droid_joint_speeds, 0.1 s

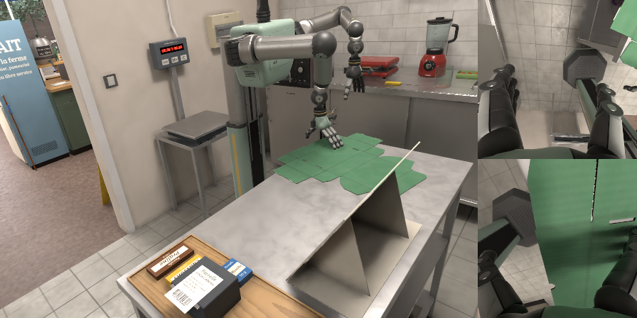R joints 95 -6 -129 113 -53 -13 -135, 332 18 852, 7 -1 -100, 93 -35 7, 126, tips 0 -102 125, 23 103 128, 0 103 128, -23 104 127. L joints 120 70 -125 135 -79 3 -125, 364 330 1020, -1 0 -100, -12 -99 0, 126, tips 0 76 145, 23 -74 147, 0 -74 147, -23 -74 147. Torso joints 814. Base. Camera 929 -1329 1516, -58 69 -44, 79 60 -11

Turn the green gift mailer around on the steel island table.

[-0.06, -0.12, 0.03, 0.15, -0.08, -0.14, 0.25, 0.00, 0.000, 0.000, 0.000, 0.000, 0.000, 0.000, 0.000, 0.000, 0.000, 0.000, -0.009, -0.001, 0.00, 0.00, 0.00, 0.00, 0.00, 0.00, 0.00, 0.00, 0.000, 0.000, 0.000, 0.000, 0.000, 0.000, 0.000, 0.000, 0.000, 0.000, 0.000, 0.000, 0.000, 0.000, 0.000, 0.00]
